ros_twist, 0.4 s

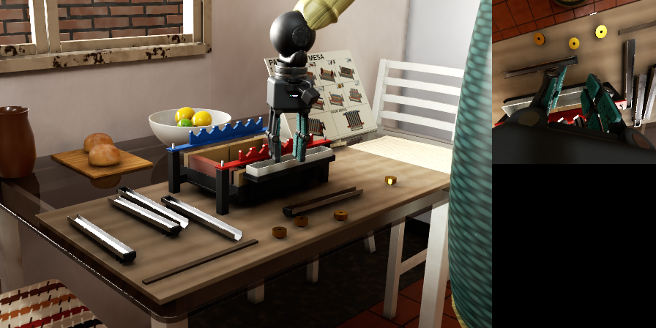R 624 -192 178, 2 0 -100, 60 80 1, 38. Base. Camera -75 756 515, 62 -73 -30, -76 -65 2

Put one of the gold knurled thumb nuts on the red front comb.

twist: {linear: {x: -0.102, y: 0.038, z: -0.157}, angular: {x: -0.01, y: 0.00, z: 0.42}}
gripper: {position: 0.038}
cmd_vel: {linear: {x: 0.000, y: 0.000}, angular: {z: 0.000}}
